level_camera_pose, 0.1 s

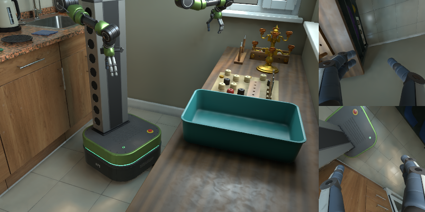R -264 571 1521, 3 100 -4, 42 -5 -91, 126, tips 0 -75 146, 12 74 147, -12 74 147. L 427 460 2144, 0 100 0, -77 0 64, 73, tips 0 46 146, 12 -45 147, -12 -45 147. Base. Camera 1376, 1 46 89, 100 -3 0
R434643630503600496542495409126t500500500i500500500m500500500 L607615786500600500423500564073t500500500i500500500m500500500 B500500500

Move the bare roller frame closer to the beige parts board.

L607615786500600500423500564074 B526487519
